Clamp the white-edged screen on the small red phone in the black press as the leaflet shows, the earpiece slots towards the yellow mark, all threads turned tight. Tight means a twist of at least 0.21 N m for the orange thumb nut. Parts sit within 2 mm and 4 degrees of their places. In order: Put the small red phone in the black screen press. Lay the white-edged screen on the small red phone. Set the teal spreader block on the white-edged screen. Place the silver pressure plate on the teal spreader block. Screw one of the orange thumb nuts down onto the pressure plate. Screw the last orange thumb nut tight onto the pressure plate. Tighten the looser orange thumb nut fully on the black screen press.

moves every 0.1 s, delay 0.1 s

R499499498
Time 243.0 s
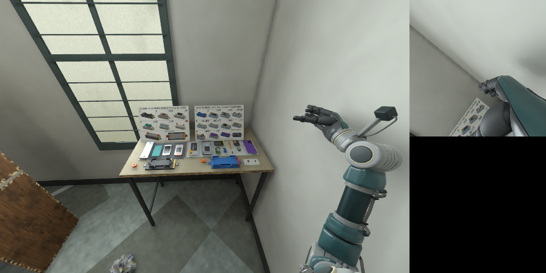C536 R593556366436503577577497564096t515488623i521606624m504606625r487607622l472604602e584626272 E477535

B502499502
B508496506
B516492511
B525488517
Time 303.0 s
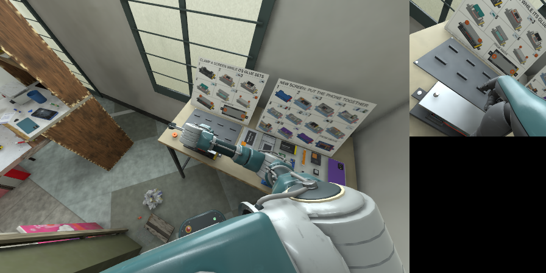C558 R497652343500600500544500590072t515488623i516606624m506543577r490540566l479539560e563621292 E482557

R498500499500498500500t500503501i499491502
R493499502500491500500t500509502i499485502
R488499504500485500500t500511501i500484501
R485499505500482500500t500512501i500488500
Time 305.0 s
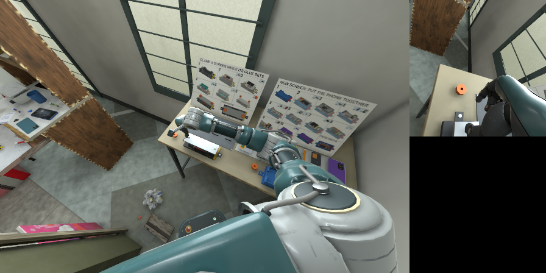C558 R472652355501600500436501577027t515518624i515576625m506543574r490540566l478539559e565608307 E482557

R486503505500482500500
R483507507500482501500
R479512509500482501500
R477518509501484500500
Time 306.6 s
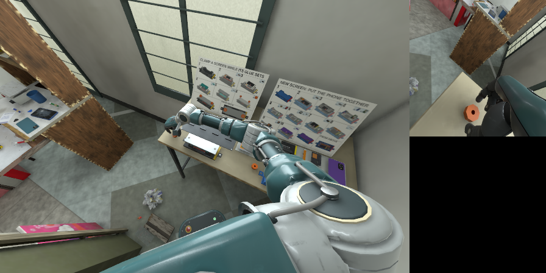C558 R456667362500600500406500534027t515517624i515576625m506543574r490540566l478539559e549604314 E482557

R499506498500499500500
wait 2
Rt500501500
Rt500506500i500495500
Rt500512500i500489500
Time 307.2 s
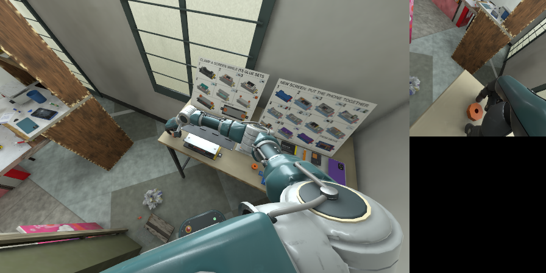C558 R456670362500600500405500533027t515517624i515576625m506543574r490540566l478539559e548605313 E482557

Rt500512500i500489500
Rt500501500i500499500
Rt501506498i501494498m500500499r500500499l501500499
Rt501515496i502486496m500500497r500500497l501500497
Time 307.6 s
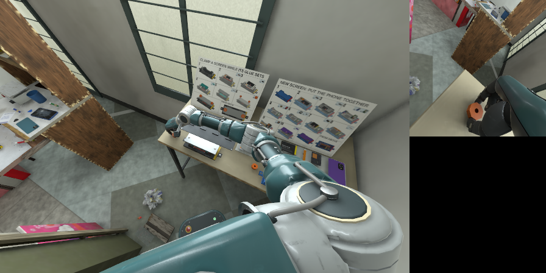C558 R456670362500600500406500533015t515526625i515568626m506543574r490540566l478539559e548605313 E482557

Rt502521494i503480494
Ri502481494m500500497r500500497
Rt502520494i502480494m500500497r500500497l500500498
Rm500500497l501500498
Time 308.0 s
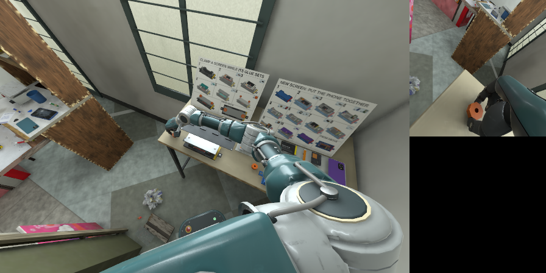C558 R456670362500600500406500533012t515528624i516567625m506543571r490540563l479540557e548605313 E482557

R500498499m500500497r500500497l501501498
R500496499m500500497r500500497l500501498
R500489499
R500479498500501500500m500500497r500501497l500500498
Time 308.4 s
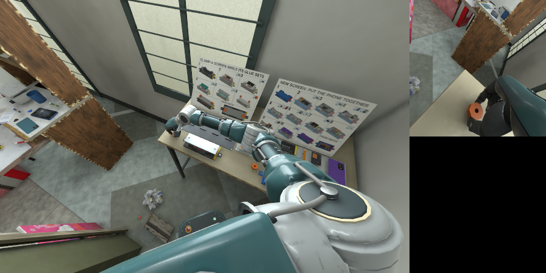C558 R457669362500600500406500533012t515528624i515566625m506544567r490540560l479540554e548605314 E482557

R503468496500503500500
R509461494500504500500m500501497l500501498
R513466493500508500500
R515479492500513500500r499501499
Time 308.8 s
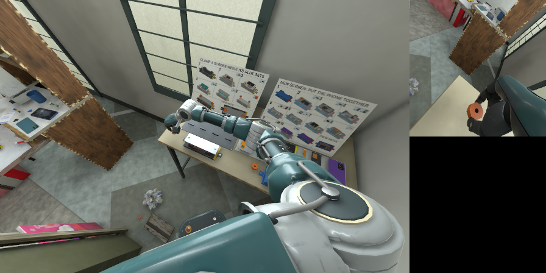C558 R458658361500600500407500536013t515528624i515566625m506544564r491541557l479541552e553602315 E482557

R516492490499516499500
R518497489500517500500
R520499488500517500500
R522500488500517500500e520504489
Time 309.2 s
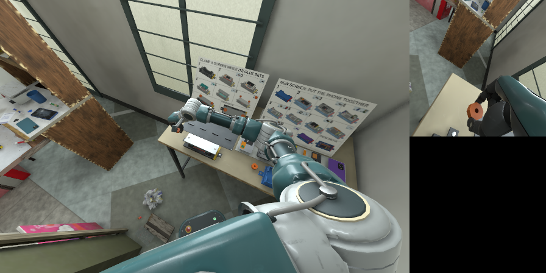C558 R465652358500600500416500554013t515528624i515566625m506545563r490542556l478542551e561603312 E482557

R522500488500515500500
R522502488500510500500
R520503489500506499500
R517502491500503499500
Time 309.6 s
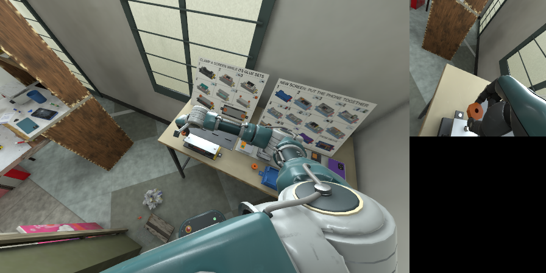C558 R474652354500600500429500570013t515528624i515566625m506545563r490542556l478542551e570604308 E482557

R510501493500502500500
R504500497500501500500
R500500498
hold
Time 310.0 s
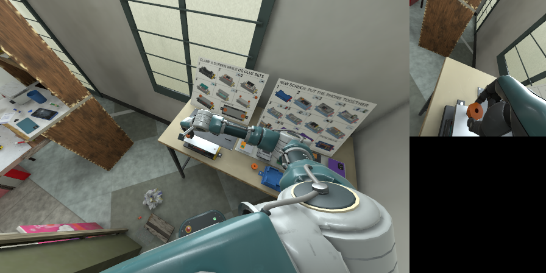C558 R479653352500600500432500573013t515528624i515566625m506545563r490542556l478542551e574604305 E482557

hold
R499501499
R499503499
R499505499
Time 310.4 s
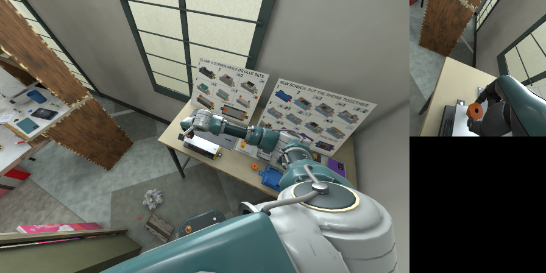C558 R479653352500600500431500573013t515528624i515566625m506545563r490542556l478542551e574604305 E482557

R499505499
R499505499
R499505499
R499504499
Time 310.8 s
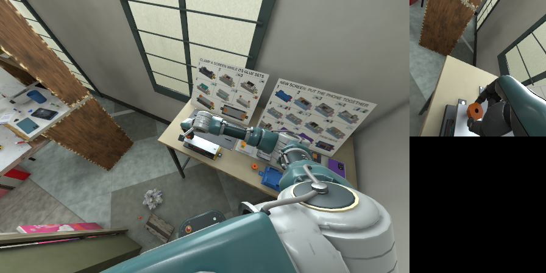C558 R479656352500600500431500573013t515528624i515566625m506545563r490542556l478542551e574605305 E482557

hold
hold
R499500498500503500500
R499501498500517500500
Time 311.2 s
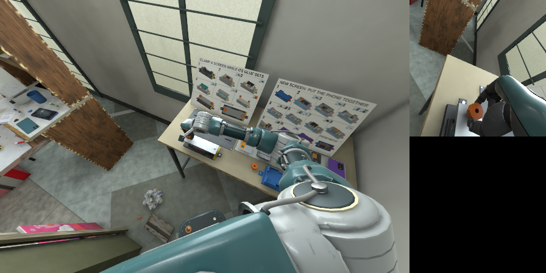C558 R479656352500600500432500573013t515527624i515566625m506545563r490542556l478542551e573605305 E482557

R499501498500532500500
R500500499500541500500
R500501499500539499500
R500501499501525499500
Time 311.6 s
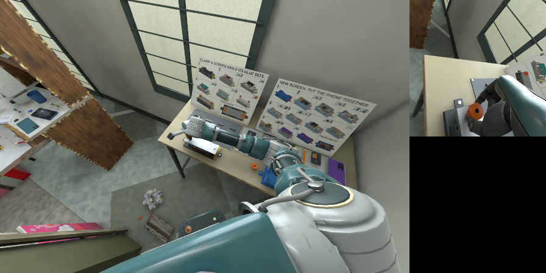C558 R479657352499600499469501595013t514528624i515566625m506545563r490542556l478542551e567612301 E482557

hold
hold
Rt503519494i503482494r500501500
Rt501509498i501491498
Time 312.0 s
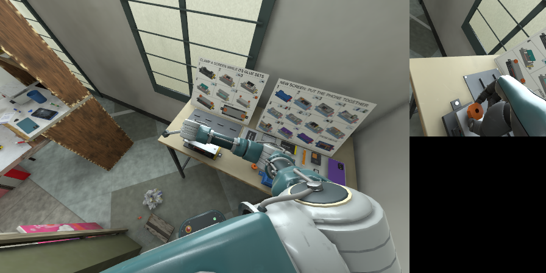C558 R480657352500600500483500599013t514527624i515566625m506545563r490542556l478542551e562616300 E482557

Rt499500500i499500500r500499500
Rt500499500i500501500r500499500
Rt500499500i500502500
Rt500498500i500502500
Rt500497500i500503500
Rt501494500i500505500m500499505r500499502l500499503
Rt501496500i500503500m500498507r500499506
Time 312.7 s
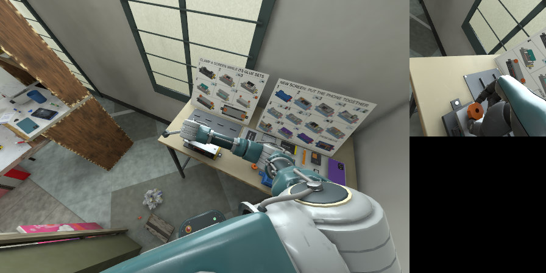C558 R480657352500600500483500599018t513524624i515570625m506545563r490541556l478542551e562616299 E482557

Ri500502500m500498507r500499505l501497504
Rm500500506l501499504
R506498493t501500500m500501504r500500502l500500503
R516497483m500501503r500500502l500500503
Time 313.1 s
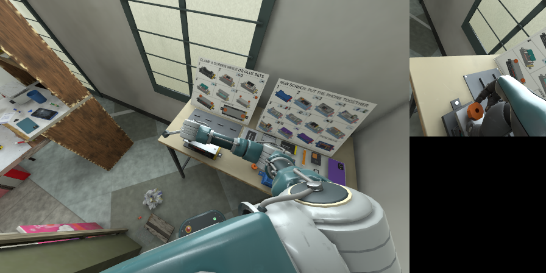C558 R480657352500600500483500599022t514520624i515573625m506542571r490540561l479539556e562616299 E482557

R516498475r500500502e522498490
R507499471m500500501r500500502
R490500474i501494500r500500502l501500501
R475499482i502492500r500500502
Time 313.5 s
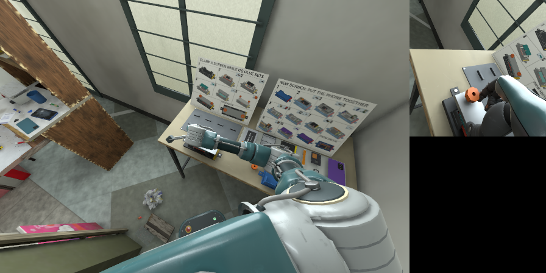C558 R485657344500600501484500599026t515520624i514579625m506543574r490540564l478539558e569616296 E482557

R466499497
R467501517i501500500
R487501525i500502500
R512499522i499503500
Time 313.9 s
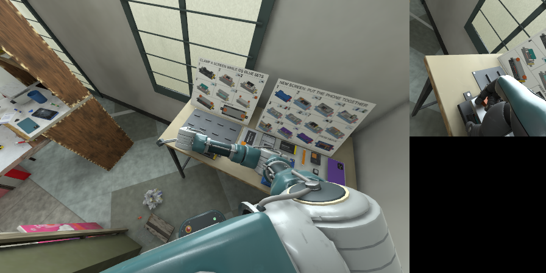C557 R475657343501600500483500599021t515520624i516570625m506543574r490540566l479539559e559619298 E482557

R528499509e526491501
R530499495500500501500
R522500483
R508500474i500492499
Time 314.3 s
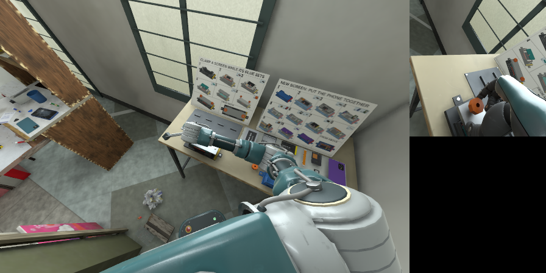C558 R483656348500600500483500599026t515521624i515580626m506543574r490540566l479539559e566615298 E482557

R490500474i501491499
R475500481i502491499
R466500497i502493500
R467501516
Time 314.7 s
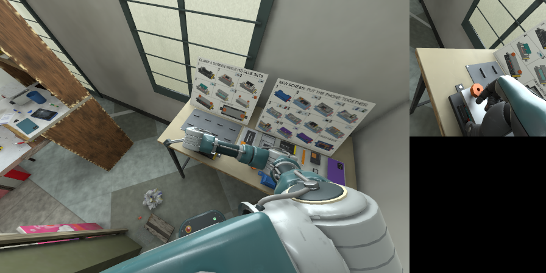C557 R481656341500600500484500599021t515520624i515569624m506543574r490540566l479539559e565618295 E482557

R487500524i500503501
R512499521i500504500e510491508
R529499509
R530499495i499502500
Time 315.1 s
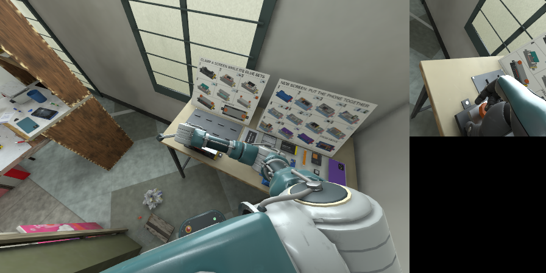C558 R477657348500600499483501599022t515521624i516571625m506543574r490540566l479539559e561617298 E482557

R522500483
R508500474i499492500
R490500474i500491499
R475500481i501491499
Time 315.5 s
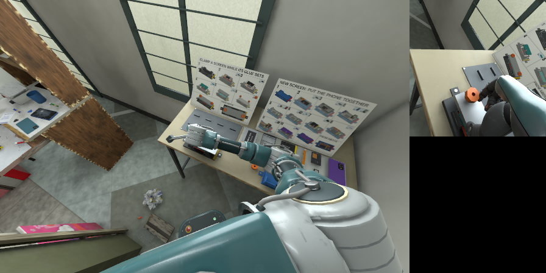C558 R485656344500600500484500599026t515521624i514579626m506543574r490540566l479539559e569616295 E482557

R466500496i502493499
R467501515
R487501524i500502501e487494513
R512499521i500504501
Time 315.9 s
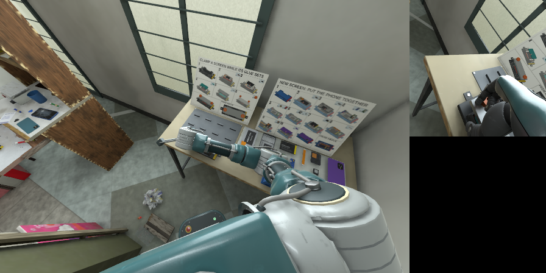C557 R475657344500600500483500599021t515520624i515569625m506543574r490540566l479539559e559619297 E482557

R528499509
R530499494
R522500483i499497499
R508500473i499493499
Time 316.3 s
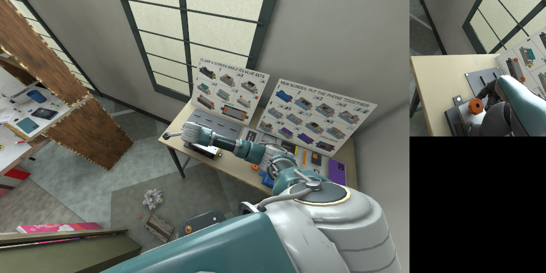C558 R483657348500600500483500599026t515521624i516580626m506543574r490540566l479539559e566616297 E482557

R490500474i500492499
R475500481i501491499
R466500496
R467501515e471500513
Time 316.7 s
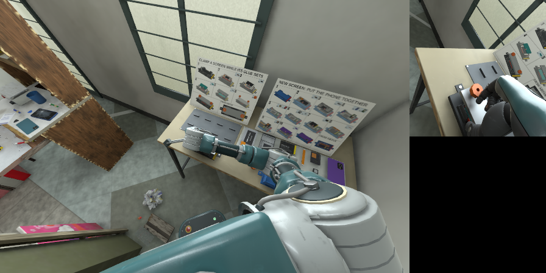C557 R481657341500600500484500599021t515520624i515569624m506543574r490540566l479539559e565618295 E482557

R487500524i500503501
R512499521i500503501
R528499508i500503501
R530499493
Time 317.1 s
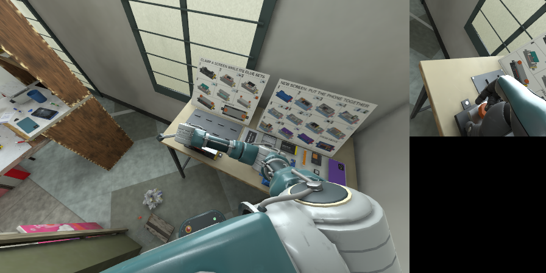C558 R477657348500600499484501599022t515521624i515572625m506543574r490540566l479539559e561617298 E482557

R528500491
R522501496i500492499
R501500506i500493499
R476500512i500499499
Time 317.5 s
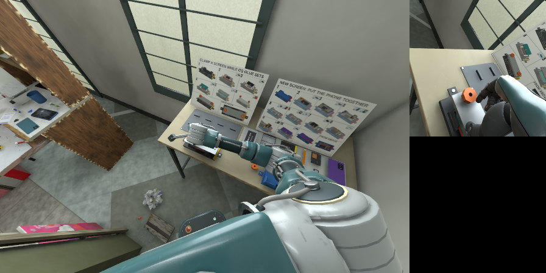C558 R487657348500600500483500599023t515521624i515574626m506543574r490540566l479539559e570615296 E482557

R469500511
R482499505i500501500
hold
hold
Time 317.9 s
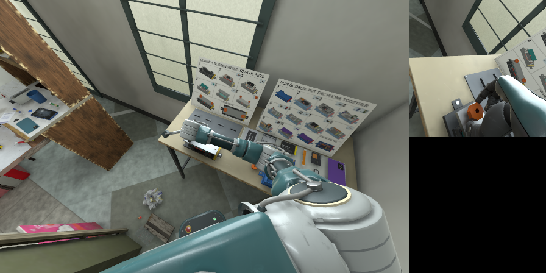C558 R480657352500600499483501599023t515520624i515573625m506543574r490540566l479539559e563616299 E482557

hold
hold
R498500499
R498500500
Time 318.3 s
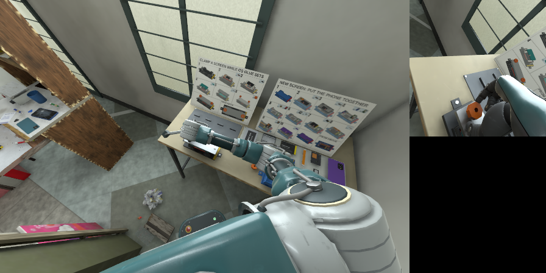C558 R480657352500600500483500599023t515521624i515573625m506543574r490540566l479539559e562616299 E482557

hold
hold
R501499497
R510500489e513497497
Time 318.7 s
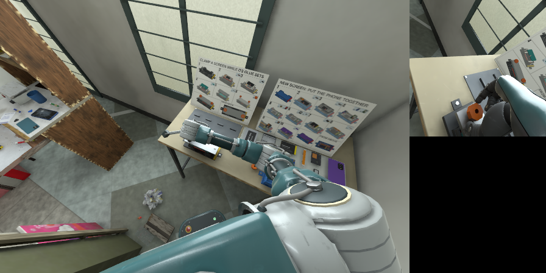C558 R479657352500600500483500599023t515521624i515573625m506543574r490540566l479539559e562616299 E482557

R519500480e523497492
R515500474e519500490
R502500471
R484500476i501492500
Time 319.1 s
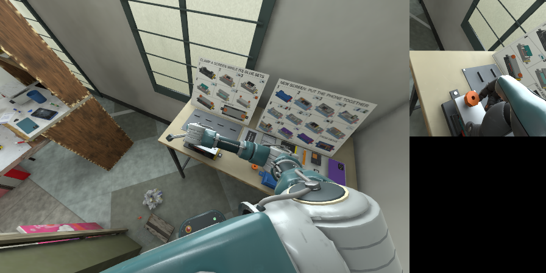C558 R485657346500600500484500599026t515521624i514579625m506543574r490540566l479539559e568616296 E482557

R471500486i502491500
R463500503i502494500
R472501522i501501500
R497500525i500503500
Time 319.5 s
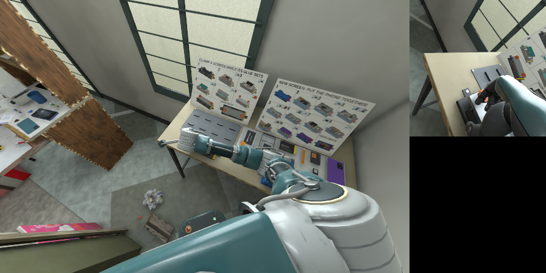C557 R476657342500600500484500599021t515520624i515570625m506543574r490540566l479539559e560619297 E482557

R521500517
R532499503e529492498
R528499490i499500500e528493495
R516500479
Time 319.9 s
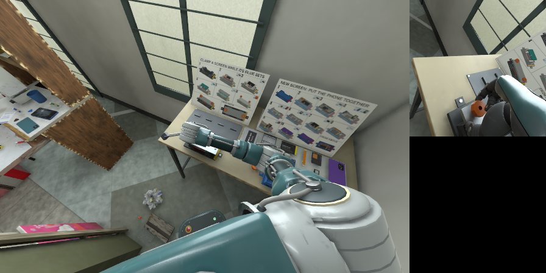C558 R481657349500600500483500599025t515521624i516578626m506543574r490540566l479539559e564616297 E482557

R501500472i500492499
R483500476i501491499
R471500486i502491499
R465500504i502496500
